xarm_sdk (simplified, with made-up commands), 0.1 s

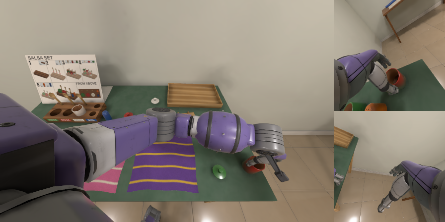R 458 -440 313, 0 0 -100, 100 0 0, 96, tips 15 -12 123, 21 106 124, 4 106 125, -13 107 122. L 435 -217 75, 0 0 -100, -62 79 0, 71, tips 15 -4 125, 24 -90 126, 6 -90 125, -10 -40 66. Base. Head 28 48. Camera 136 37 538, 59 31 -74, 47 -88 0
right.set_servo_cartesian([458.0, -439.7, 312.8, 179.9, -0.1, 89.9])
right.set_gripper_position(850)
right.move_thumb(15.0, -12.0, 123.1)
right.move_index(21.1, 105.6, 124.2)
right.move_middle(4.0, 106.3, 125.3)
right.move_ring(-12.5, 106.7, 121.6)
left.set_servo_cartesian([435.5, -217.4, 75.4, -179.9, 0.1, -141.9])
left.set_gripper_position(630)
left.move_thumb(15.2, -3.7, 124.6)
left.move_index(24.2, -89.9, 125.6)
left.move_middle(6.0, -89.7, 125.4)
left.move_ring(-10.0, -40.2, 66.1)
base.move(0.0, 0.0, 0.0)
head.move(28.1, 48.1)

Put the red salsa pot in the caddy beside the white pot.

right.set_servo_cartesian([458.1, -439.5, 312.6, 179.9, -0.1, 89.9])
left.set_servo_cartesian([435.4, -217.4, 64.0, -179.8, 0.1, -141.9])
left.set_gripper_position(632)
left.move_thumb(15.3, -3.4, 124.6)
left.move_index(24.1, -90.1, 125.6)
left.move_middle(6.0, -89.8, 125.4)
left.move_ring(-10.2, -40.3, 65.3)
base.move(0.0, -0.1, 0.0)
